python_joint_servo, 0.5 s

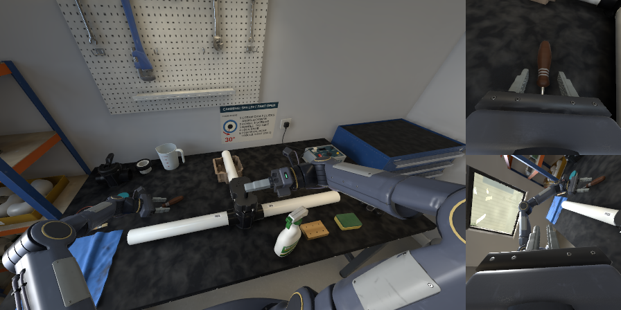R joints 39 1 20 115 56 80 121, 371 -143 366, 17 95 -26, 45 -31 -84, 14. L joints 29 68 15 58 28 56 66, 646 209 17, 27 -78 -57, -95 -32 0, 60. Torso joints 576. Base. Camera 58 -19 744, 78 -18 -61, -23 -97 0
right.servo_j([0.676, 0.016, 0.357, 2.012, 0.972, 1.398, 2.107])
right.gripper.move(0.014)
left.servo_j([0.505, 1.192, 0.264, 1.015, 0.484, 0.969, 1.149])
left.gripper.move(0.060)
torso.move(0.576)
base.move(0.000, 0.000, 0.000)

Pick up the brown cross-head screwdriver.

left.servo_j([0.505, 1.191, 0.264, 1.015, 0.484, 0.969, 1.151])
left.gripper.move(0.012)
